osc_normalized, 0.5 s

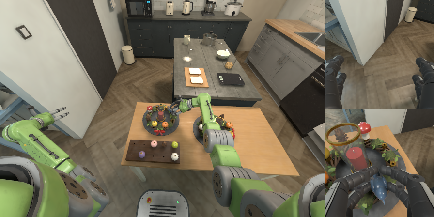R 677 -36 906, 21 73 -64, 96 -28 0, 1, tips 18 -10 144, 18 7 142, -18 19 146, -18 -21 147. L 492 684 1029, 71 41 -57, 50 -87 0, 126, tips 18 74 147, 18 -74 147, -18 -74 147, -18 74 147. Base. Head 3 50. Camera 110 6 1600, 63 3 -77, 5 -100 0

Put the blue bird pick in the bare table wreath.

[0.003, 0.000, 0.002, 0.014, 0.003, 0.001, 0.46, 0.000, -0.110, 0.020, 0.000, 0.130, 0.024, 0.000, 0.132, 0.025, 0.000, -0.126, 0.028, 0.000, 0.000, 0.000, 0.000, 0.000, 0.000, -1.00, 0.000, 0.000, 0.000, 0.000, 0.000, 0.000, 0.000, 0.000, 0.000, 0.000, 0.000, 0.000, 0.000, 0.000, 0.000, 0.000, 0.000]
